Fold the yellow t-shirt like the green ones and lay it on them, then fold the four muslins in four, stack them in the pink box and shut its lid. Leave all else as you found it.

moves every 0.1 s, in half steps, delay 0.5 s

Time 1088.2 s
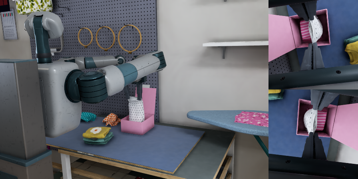C511 R505600683499598519550484585002e524526586 L486600694517598508451516414002e392534664

R519532531509500494500 L517532530509498494500
R519530531509500494500e480526517 L519532531509500494500
R519530531509500494500 L519530531509500494500
R520530530509500494500 L519530531509500494500
R519530531509502494500 L517530530508500496500e532518484
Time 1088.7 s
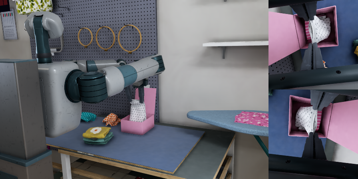C511 R509606689502597524550478584002e523531588 L490606700520597513452521415002e395538663

R517528530508502496500 L519528529508500496500e530522483
R519528529508500496500 L517526530508500496500e536522482
R517528525508500496500 L514526528506498495500e529526484
R515526526508500496500 L515526526506500495500
R513526522506500495500 L513526522508500496500
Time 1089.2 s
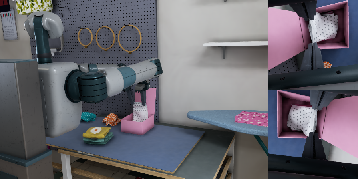C511 R513613695506595529549472583002e520535591 L494613706523595518453528416002e398543662

R512526521506500495500 L512526521508500496500
R510524517506500495500 L510524517508500496500
R509522514506502495500 L509524514506500495500
R508520513508502496500 L506522512506500495500
R507518510 L506518509
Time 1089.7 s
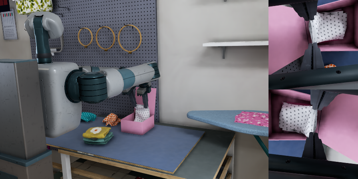C511 R516618701508594534548467581002e517540593 L497618712526594522454532417002e403546659

R504512505504500498500 L502512507504498498500
R502506501
hold
hold
hold
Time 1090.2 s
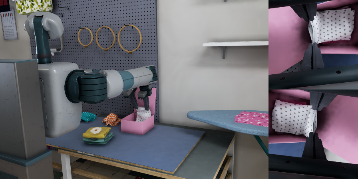C511 R519623705511592537548462579002e514545595 L499624716528592526455537419002e405550658

hold
hold
R498496496 L498496496
R499496494
hold
L498496496
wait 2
R494500491 L494500491
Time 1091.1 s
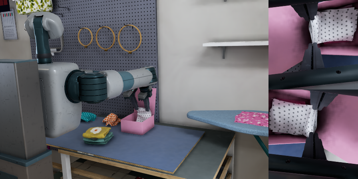C511 R519625706511592538547461579002e514546595 L500625717529592528456538419002e406551657

R492502484 L492504484
R488506479 L488506479
R488508476e512500494 L487508473502502501500
R486512475e512496491 L486512472
R486514472e513498492 L484514471502500501500
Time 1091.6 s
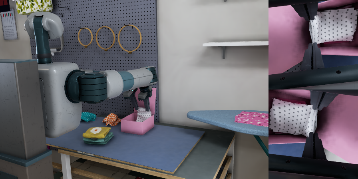C511 R519625705511592538547461579002e514546595 L500625716529592528456538419002e406551657

R481518471501500498500 L481518471
R481522469 L483520470501500498500
R481524469 L480522470
R481524469 L481524469501500498500
R481526469 L481526469
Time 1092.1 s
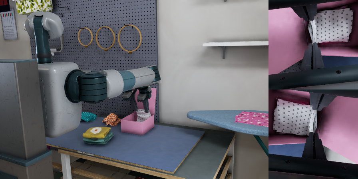C511 R517627702512592539547461579002e517545593 L498627713528592528456539419002e402551659

R481528469501500498500 L481528469
R481530469 L481530469e482512504
R483530470 L481532469
R483530470 L481530471
R484530471 L483532473
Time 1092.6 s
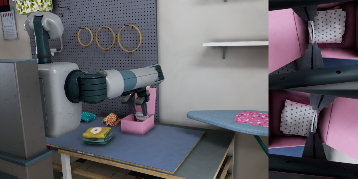C511 R514631697512591539547460579002e522544590 L495631708529591529456540419002e396553662

R483530473 L485530474
R485530474 L485530474
R485528477 L485530474
R485528477499500502500 L485528477
R485526479 L487526478
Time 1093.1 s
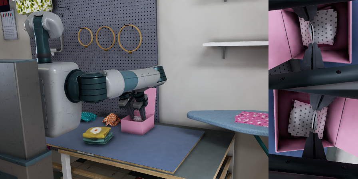C511 R511637691513591540547459578002e525546588 L492637702529591529456540419002e392555664

R487526481 L487524481
R489522482499500502500 L489522482499500502500
R492518484 L490518483
R496510489 L494512488
hold
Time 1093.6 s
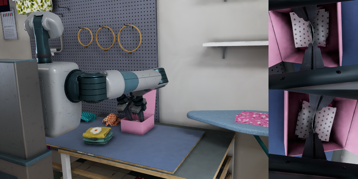C511 R508643687513591539547460578002e526548586 L489644697529591529456540419002e389558664

hold
R498500496
hold
hold
hold
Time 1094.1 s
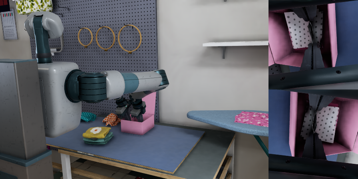C511 R507648684512591539547461579002e527550585 L487648695528592529456539419002e388560664

hold
hold
L500498500
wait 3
R498496499499500502510 L497496498500500500510
R498496496497500500509 L498496496497500500509
R496494495496500502500 L496494495496500502500
R496494495496500502506 L496494495496500502506
R496494495496500502500 L495494494496500502500
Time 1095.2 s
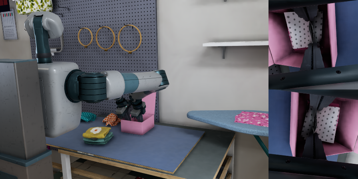C511 R507648684512592539547461579002e527551585 L488648695528592529456539419002e388560664

R496494495496500502509 L495494494496500502511
R498494493496500502500 L495494494495500504500
R496494495496500502500
R496496495
hold
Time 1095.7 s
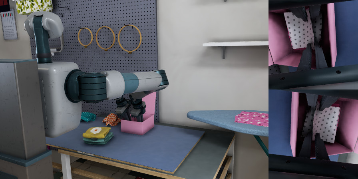C511 R506648683511592537548463579013e527550585 L487648694527592527456537419011e388560664

hold
hold
R498498496496500502500e490502510 L498498493496502502500
R498498493492498504500e488502509 L496498492492502504500e511498496
R496498492488498506500 L494498491488502506500
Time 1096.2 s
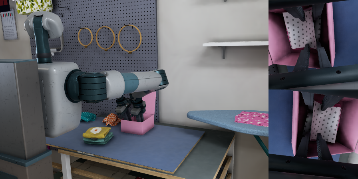C511 R506647683510593534548465580022e527550586 L487647694526593525455534418022e388560664

R496498489487498508500 L494498491487500508500
R494498488486500509500 L493498490486500509500
R492498487483500510500 L492498487484500511500
R492496487482498511500 L492496487482500511500
R491496486479498512500 L491496486481502513500
R491492486479498512500 L492492487479502512500
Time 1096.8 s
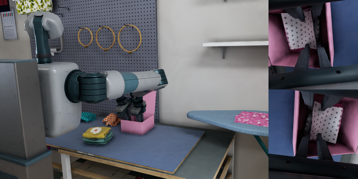C511 R506647682507595530548470582022e526550586 L486647693524595521453530417022e389559664

R491486486481498513500 L491486486479502512500
R491466486482498511500 L492466487482500511500
R494446488486500509500 L494446488486500509500
R496432492490500507500e487472515 L496432492490500507500
R498428496495500504500 L498428496e515462496
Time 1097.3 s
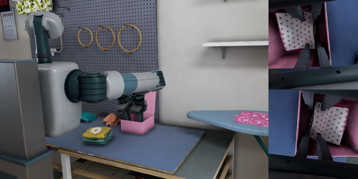C511 R504647680500598519549484585022e523551588 L485647691517598509452516414022e393559662

R500430500 L500428500
R499430502 L500430500
R500432500 L500432500501500498500
R500434500501500498500 L498434499
R500436497 L498436499504500498500
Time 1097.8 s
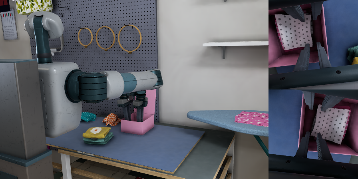C511 R503639678494599508550496587022e521550591 L484639689511599498451504413022e398557661

R498440496504500498500 L498440499
R498444496 L498444496
R498450496504500498500 L498448496503500500500
R498454496 L496454495
R498460496e496476502 L496460495504500498500
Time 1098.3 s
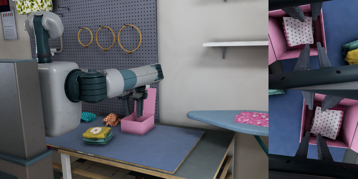C511 R503627679494599508550496587022e521542590 L484627689511599498450504413022e397549662

R498472496e495486504 L497472498501500498500
hold
hold
R500496497
L498498496
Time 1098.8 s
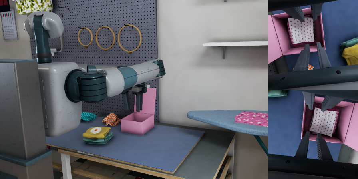C511 R503617678495599510550494587022e523536588 L484617689511599500450506413022e395544663

hold
hold
R507500478502504497500 L483494485502500497504
R516504455504506495503 L467492473503500492510
R527508430506508495500 L451488459503500490500
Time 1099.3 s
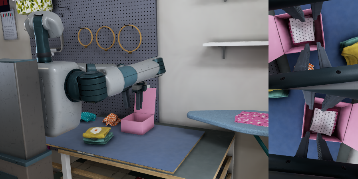C511 R503614678495599510549494587022e524534588 L484614689512599500450506413022e394542663

R529508417508510493500 L442486447502500487504
R530508415508510493500e563484432 L440486446502500487500e406488530
R527508423506510495500e551482441 L445488450502500487500
R519506444e534488458 L461490466
R511502468501504498500e516500482
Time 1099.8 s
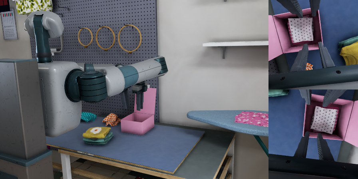C511 R505615675497599511551492586025e526533586 L482614687514599502451508413032e391542665

Re505502494
R501500496 L496498495
hold
hold
hold
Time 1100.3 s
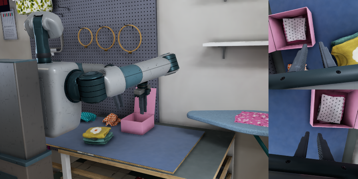C511 R510616661501599516556486582025e538529573 L472612678522598504452514414036e373539670

hold
B500502500
B500509500
B500519500
B501530500
B501540500
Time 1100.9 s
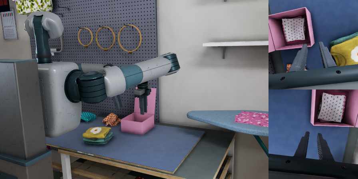C511 R510617660502599516556486582025e539529572 L471611678522598503452514414036e372539670

B501549501
B501555501
B501561500
B501565500
B501568500
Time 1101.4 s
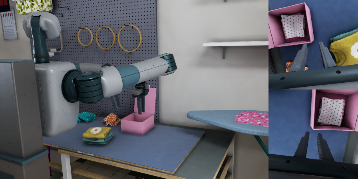C511 R505617663501599516556486582025e533529576 L466611681521598504451514414036e366539674

B501569500
B501570500
B501568501
B501564501
B501559500
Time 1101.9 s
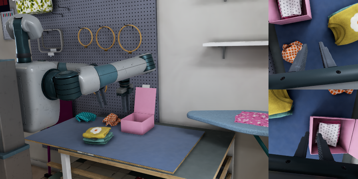C511 R479617679501599516556486582025e507529591 L440611697522598503452514414036e340539689

B501553500
B501545500
B501537500
B501527500
B500517500
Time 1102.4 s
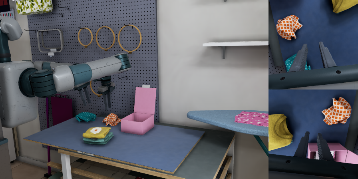C511 R447617698502599516556486582025e476529610 L408611716522597503452514413036e309539707

B500507501
hold
hold
hold
hold
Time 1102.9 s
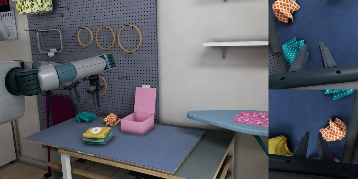C511 R428617710502599516556486582025e457529621 L389611727522597503452514414036e289539719

hold
R500500497502506501500
R502504497503512502503
R504506495504518501500
R502508497506522502500
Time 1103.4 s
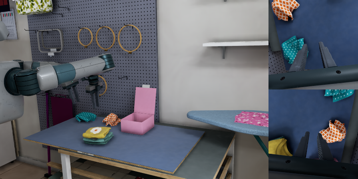C511 R427617710501599516556486582025e455529622 L388611728522598503452514413036e288539720

R502508497506524502500
R505510496506528502500
R505512496508530503500
R505512496508532503500
R505514496508532503503
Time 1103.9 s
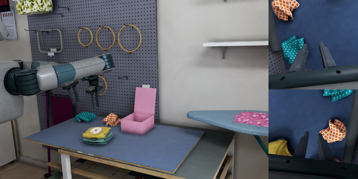C511 R427617710502599517559485579028e456529622 L387611728522598503452514413036e288539720

R505514496508534503500e502504497
R505516496509536504500
R505516496509536504500
R507516498510538503500
R506518495510538503503
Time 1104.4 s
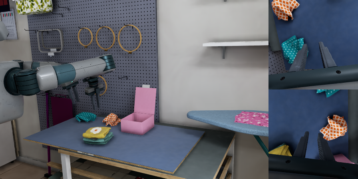C511 R428620710503598521573483566028e457530620 L387611728522598503452514413036e288539720

R507518498510540503500
R507518498509540504500
R507518498511542506500
R507518498512540507500
R508516499515540506500e505520496
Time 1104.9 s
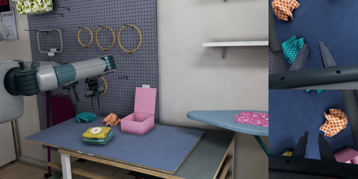C511 R429623710506597525587482546031e459531619 L387611728522598503452514413036e288539720

R509516502517540507500e504520498
R508516503517540507500e505516494
R509516504517540507503e504524498
R511514506515538506500e501526498
R512512507515538506500e503526500
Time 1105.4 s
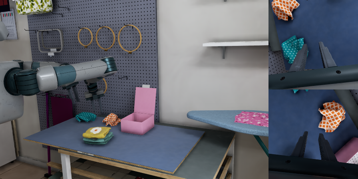C511 R431627710511595529596483520034e460534618 L387611728522598503452514413036e288539720

R511516508515536506500e500532503
R513516509515536506500e498530506
R513520509515536506500
R513522512515534506500
R512522514515534506500
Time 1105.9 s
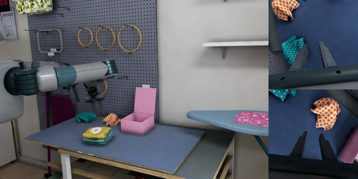C511 R433630711515592536599487492037e461537617 L387611728522598503452514413036e288539720

R512524514512532507500
R511524513511528506500
R511528513509524504500
R513534517508516503500
R513542519
